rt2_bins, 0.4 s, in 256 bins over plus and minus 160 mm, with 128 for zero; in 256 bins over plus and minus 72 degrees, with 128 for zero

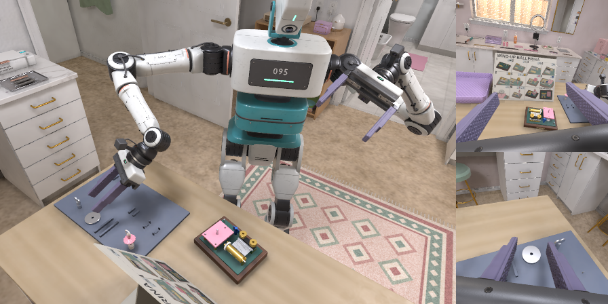R 526 -524 890, 42 -66 -62, -84 -54 0, 56. L 450 132 1192, 72 -63 -30, -56 -78 29, 128. Base. Camera 1086 -131 1562, -78 -2 -62, -7 100 6

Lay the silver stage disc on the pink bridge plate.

0 128 122 116 128 128 125 144 128 128 128 128 128 128 0 128 128 128
